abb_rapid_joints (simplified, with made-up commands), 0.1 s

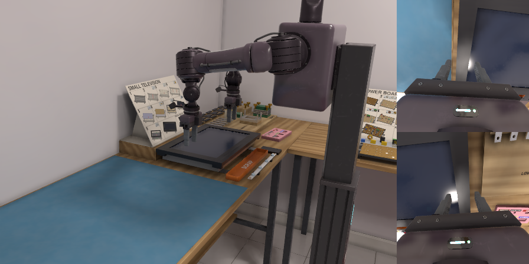R joints 84 61 -105 71 -69 4 101, 502 -460 98, 0 0 -100, 1 -100 0, 56. L joints 81 6 -101 70 -76 -5 155, 499 -12 99, 0 0 -100, 1 -100 0, 56. Torso joints 837. Base. Camera -223 1308 604, 44 -85 -29, -88 -47 3
T_ROB_R: MoveAbsJ [83.8,61.3,-105.5,71.3,-69.0,3.8,100.6], v10, fine, tool0;
T_ROB_R: g_MoveTo 56.0;
T_ROB_L: MoveAbsJ [80.9,5.8,-100.7,69.8,-75.9,-4.6,154.9], v10, fine, tool0;
T_ROB_L: g_MoveTo 55.9;
Set_torso [836.5];
Set_base [0.0,0.0,0.0];

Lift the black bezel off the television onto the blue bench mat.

T_ROB_R: MoveAbsJ [84.3,61.8,-104.6,71.8,-70.3,3.5,100.5], v200, fine, tool0;
T_ROB_L: MoveAbsJ [81.4,6.1,-100.1,70.5,-76.6,-4.5,155.3], v200, fine, tool0;
Set_torso [810.8];
Set_base [0.1,-0.1,0.0];
